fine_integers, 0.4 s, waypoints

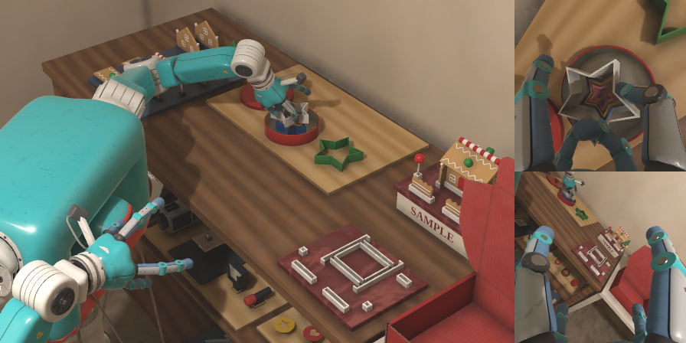R 310 -175 323, 32 91 -28, 94 -34 -5, 126, tips 0 -73 123, 72 0 123, 0 72 123, -72 0 123. L 287 641 70, 32 39 -86, 80 -60 2, 51, tips 0 32 123, 73 0 123, 0 -32 123, 17 0 79. Camera 813 -1088 1204, -27 76 -59, 95 31 -3
30978,-17470,32342,-17096,-11529,-12413,12610,0,-7255,12322,7236,0,12328,0,7236,12329,-7237,0,12328,28652,64141,7005,-25432,-12731,-6987,5087,0,3213,12340,7278,0,12309,0,-3214,12285,1708,0,7882

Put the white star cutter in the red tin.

30988,-17471,32333,-17094,-11529,-12403,12610,0,-7253,12323,7235,0,12329,0,7235,12329,-7235,0,12329,28804,64099,6199,-25399,-12693,-7079,3609,0,2517,12176,7282,0,12307,0,-2165,12014,1715,0,7922
